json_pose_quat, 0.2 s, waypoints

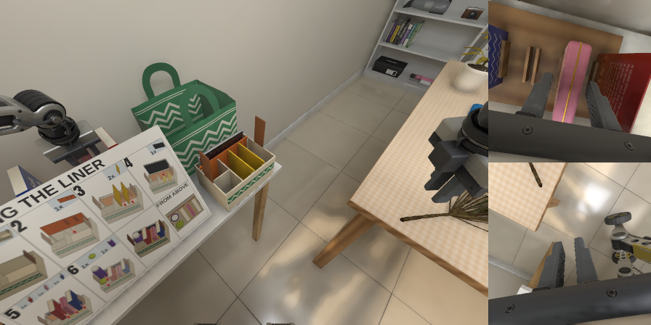R 308 -341 270, -1 -17 -98, -100 5 0, 15. L 499 450 131, 19 20 -96, 72 -69 0, 44. Base. Head 0 50. Camera 117 0 574, 64 0 -77, 0 -100 0
{"right": {"position": [0.308, -0.341, 0.270], "rotation": [0.063, 0.687, -0.722, 0.060], "gripper": 0.015}, "left": {"position": [0.499, 0.450, 0.131], "rotation": [0.055, -0.910, -0.389, -0.128], "gripper": 0.044}, "base": [0.000, 0.000, 0.000], "head": [0.000, 0.872]}

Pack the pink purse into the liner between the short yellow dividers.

{"left": {"position": [0.499, 0.450, 0.130]}}
